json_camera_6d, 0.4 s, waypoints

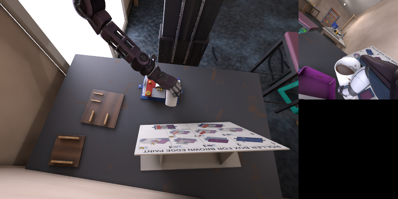R 109 -43 685, 35 56 75, 82 21 -54, 47, tips 13 10 105, 18 68 105, 3 70 106, -11 69 102, -23 65 92. Base. Camera 694, -1 -42 -91
{"arm": {"position": [0.109, -0.043, 0.685], "rotation": [0.459, -0.803, 0.379, 0.816, 0.213, -0.537], "gripper": 0.047, "thumb": [0.013, 0.010, 0.105], "index": [0.018, 0.068, 0.105], "middle": [0.003, 0.070, 0.106], "ring": [-0.011, 0.069, 0.102], "little": [-0.023, 0.065, 0.092]}, "base": [0.000, 0.000, 0.000]}

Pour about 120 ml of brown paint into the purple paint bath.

{"arm": {"position": [0.110, -0.041, 0.687], "rotation": [0.479, -0.738, 0.475, 0.821, 0.185, -0.540], "gripper": 0.031, "thumb": [0.013, 0.023, 0.103], "index": [0.018, 0.064, 0.105], "middle": [0.003, 0.065, 0.105], "ring": [-0.010, 0.066, 0.102], "little": [-0.023, 0.065, 0.092]}, "base": [0.000, 0.000, 0.000]}
